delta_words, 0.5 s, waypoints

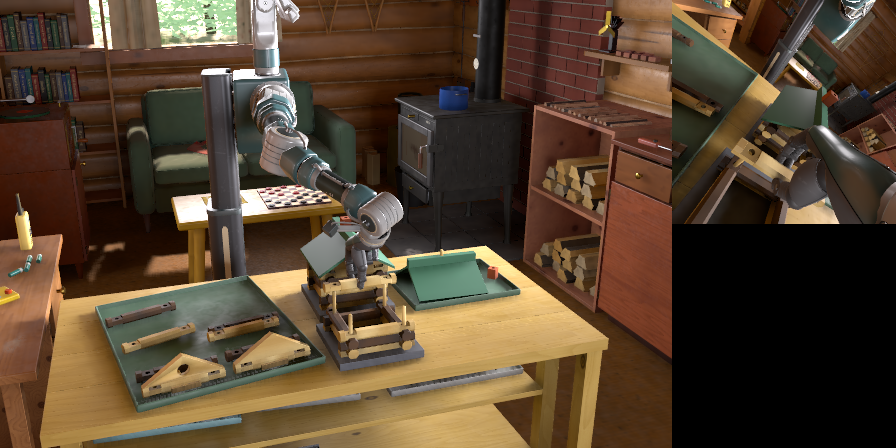R 37 678 1511, 0 100 3, -28 -3 96, 17, tips 15 31 124, 23 63 125, 6 63 124, -10 43 56, -22 42 51. Base. Camera 810, -1 34 94, 100 2 0

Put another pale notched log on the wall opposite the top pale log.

R left 3 down 10 tipaway 1 close 15t502514496i499493498m500494498r500500500l501499501 B500500500
